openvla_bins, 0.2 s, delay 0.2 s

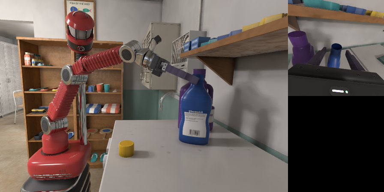R 188 -61 583, 88 44 -20, -28 13 -95, 84. Camera 1360, 3 -99 -14

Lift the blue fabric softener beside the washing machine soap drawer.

134 129 126 128 128 128 167
